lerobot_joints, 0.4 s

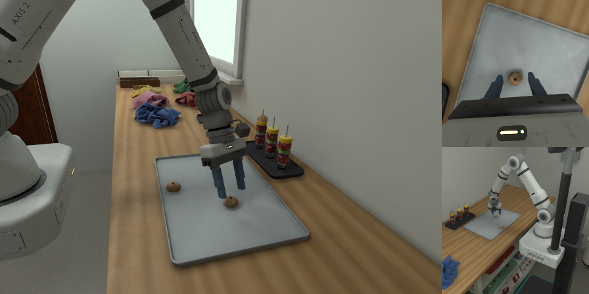R joints 0 34 118 -47 28 -70, 550 -81 51, 13 -35 -93, -93 -37 1, 54. Torso joints 543. Base. Camera 334 -575 412, 31 85 -42, 94 -33 4
{"j1.pos": 0.3, "j2.pos": 33.5, "j3.pos": 118.3, "j4.pos": -47.4, "j5.pos": 28.4, "j6.pos": -70.0, "grip.pos": 49, "t1.pos": 543.3, "forward.pos": 0.0, "left.pos": 0.0, "turn_left.pos": 0.0}

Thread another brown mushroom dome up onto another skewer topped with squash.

{"j1.pos": 0.2, "j2.pos": 35.3, "j3.pos": 118.0, "j4.pos": -49.5, "j5.pos": 27.5, "j6.pos": -67.5, "grip.pos": 49, "t1.pos": 543.3, "forward.pos": 0.0, "left.pos": 0.0, "turn_left.pos": 0.0}
